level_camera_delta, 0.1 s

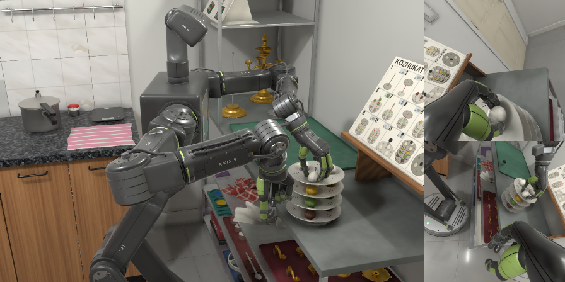R 121 578 975, -9 97 -21, 33 23 91, 18, tips 15 31 124, 23 63 126, 6 63 125, -10 40 66, -21 39 60. L 299 629 1283, 4 100 1, -81 2 59, 29, tips 14 -24 124, 24 -67 126, 7 -70 125, -10 -43 56, -22 -42 50. Base. Camera 800, 0 37 93, 100 1 0

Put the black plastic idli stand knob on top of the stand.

R500500500500500500499t500501500m500500500r500500500l500500500 L500496500500500500510t500506500i500494500m500496500r500501502l500501502 B500500500
